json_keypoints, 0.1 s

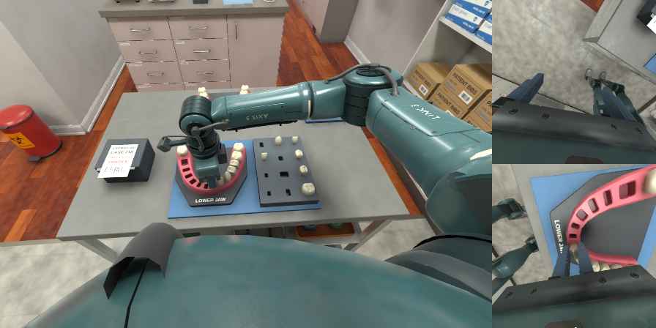R 435 -51 929, 0 0 -100, 99 -13 0, 15. L 366 443 1153, 0 0 -100, 0 -100 0, 110. Base. Head -20 52. Camera 100 -25 1408, 58 -21 -79, -34 -94 0
{"right": {"points": [435.6, -50.5, 1049.3, 417.5, -48.6, 929.4, 452.7, -53.4, 929.3]}, "left": {"points": [365.5, 442.9, 1273.2, 365.7, 377.9, 1153.2, 365.5, 507.9, 1153.2]}, "base": [0.0, 0.0, 0.000], "head": [-0.344, 0.903]}

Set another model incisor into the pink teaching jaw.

{"right": {"points": [435.6, -50.6, 1039.9, 425.0, -49.6, 919.9, 445.3, -52.4, 919.8]}, "base": [0.0, -0.1, 0.000]}
